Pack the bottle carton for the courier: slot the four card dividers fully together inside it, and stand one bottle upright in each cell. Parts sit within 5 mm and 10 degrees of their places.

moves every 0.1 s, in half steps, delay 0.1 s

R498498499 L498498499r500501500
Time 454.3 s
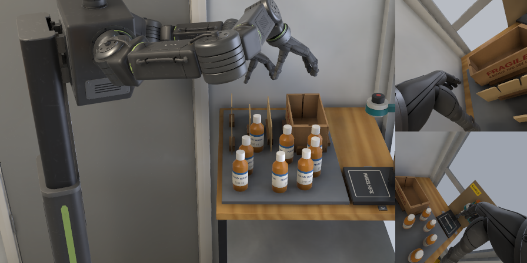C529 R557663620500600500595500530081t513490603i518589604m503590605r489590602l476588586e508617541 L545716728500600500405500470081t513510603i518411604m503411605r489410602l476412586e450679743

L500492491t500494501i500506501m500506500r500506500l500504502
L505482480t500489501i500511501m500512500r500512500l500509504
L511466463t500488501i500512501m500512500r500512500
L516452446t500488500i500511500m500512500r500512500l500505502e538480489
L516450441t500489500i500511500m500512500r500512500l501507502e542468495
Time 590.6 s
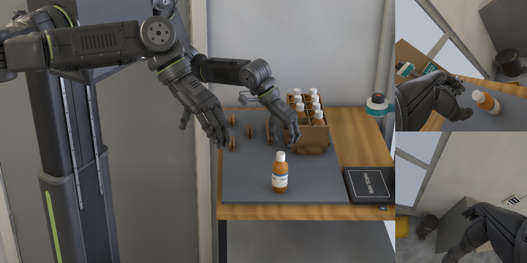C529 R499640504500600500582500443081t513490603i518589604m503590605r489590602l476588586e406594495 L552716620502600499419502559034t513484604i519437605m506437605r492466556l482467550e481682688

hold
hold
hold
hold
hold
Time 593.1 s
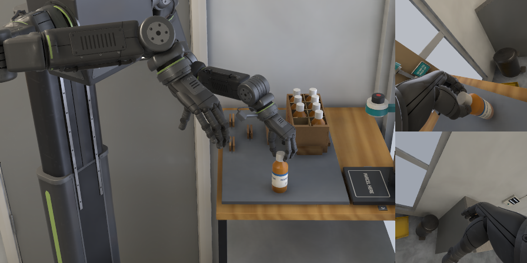C529 R499640504500600500582500443081t513490603i518589604m503590605r489590602l476588586e406594495 L551725618502600499420503559023t512480605i520444606m506446605r492467555l483467550e479684686

L499470502t501491498i500506498m500501499
L501438507500498500500t501491498i499506498m500503498r500500497l500500498
L505406518500496500500t501490497i499507498m500504498l500500498
L513388539500492500500t501488497m500505498r500500498
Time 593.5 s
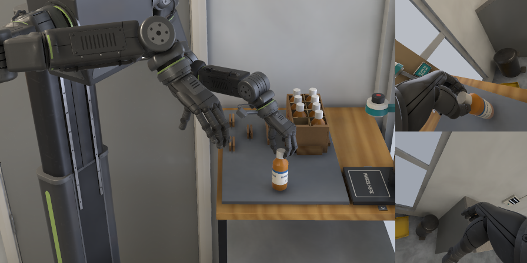C529 R499640504500600500582500443081t513490603i518589604m503590605r489590602l476588586e406594495 L552719618502600499419503559019t512478604i520446605m505446604r492466553l482467548e480683687

L524386568500490500500t501486496i499508498r500500498l501500498e536466550
L533402595500486500500t501485496i499509497m500506498r500500498e545438585
L542422614500484500500t502484495i499510497r500500498l500500498e539422602
L548444626500480500500t502483495i498511497m499508497r500500498l500500498e519426592
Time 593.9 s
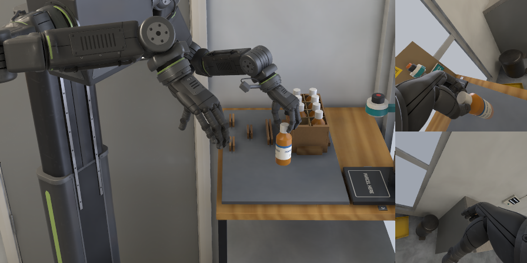C529 R499640504500600500582500443081t513490603i518589604m503590605r489590602l476588586e406594495 L556702629502600499416503554018t512477604i520446605m506447604r492467551l483467546e486675698

L551462634500480500500r500500498
L552478636500478500500
L551488638502480501500
L551496638503482499500
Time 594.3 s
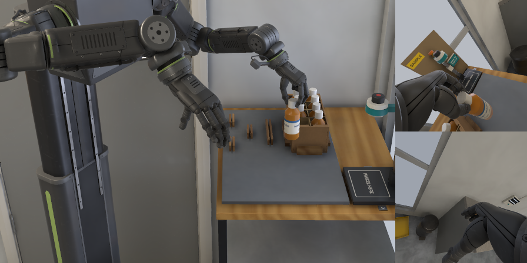C529 R499640504500600500582500443081t513490603i518589604m503590605r489590602l476588586e406594495 L564696651502600498410503544018t512477604i520446606m505448604r492467549l482467544e485667709

L550502635503486499500
L544508619501490498500
L533512595
L522512563501496498500
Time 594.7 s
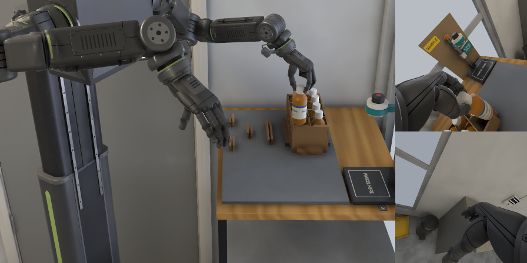C529 R499640504500600500582500443081t513490603i518589604m503590605r489590602l476588586e406594495 L572697669502600499407502538018t512477604i520446606m505448604r492467549l482467544e483663713

L509508533
hold
hold
hold
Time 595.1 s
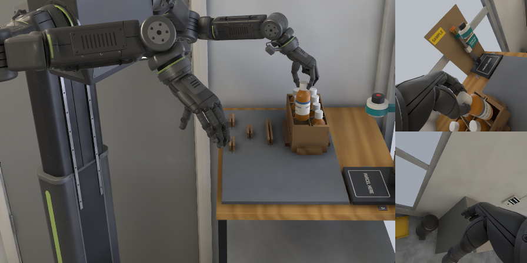C529 R499640504500600500582500443081t513490603i518589604m503590605r489590602l476588586e406594495 L575699677503600499407503536018t512477604i520446606m505448604r492467549l482467544e483662714

hold
hold
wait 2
L496496498
hold
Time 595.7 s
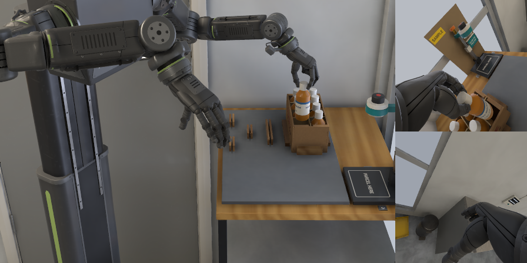C529 R499640504500600500582500443081t513490603i518589604m503590605r489590602l476588586e406594495 L575699677503600499407503536018t512477604i520446606m505448604r492467549l482467544e483662713

hold
hold
L497508501499500502500m500506498r500499499l500499499
L497520501497500503500
